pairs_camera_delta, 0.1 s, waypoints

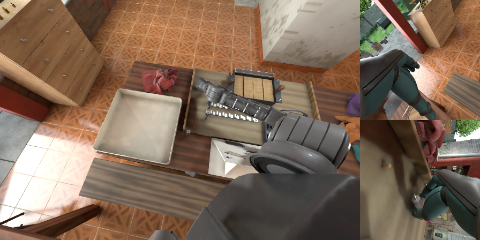R 156 -225 844, 38 -29 88, -84 -50 20, 8, tips 15 30 125, 15 64 126, 6 43 74, -10 40 66. L -507 361 215, 0 37 93, 77 60 -24, 96, tips 15 12 123, 21 -106 124, 4 -106 125, -13 -107 122. Base. Head -50 68. Camera 1562, 0 -37 -93

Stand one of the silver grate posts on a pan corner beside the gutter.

R: position x=+0 y=+0 z=+1 rotation rx=-0.2 ry=-0.2 rz=+0.2 grip=-8 thumb thumb_x=+0 thumb_y=+10 thumb_z=-3 index index_x=+1 index_y=-10 index_z=-3 middle middle_x=+0 middle_y=+0 middle_z=-2 ring ring_x=+0 ring_y=+0 ring_z=-1 | L: position x=+0 y=+0 z=+1 | base forward=+0 left=+0 turn_left=+0.0 | head pan=+0.6 tilt=+0.0
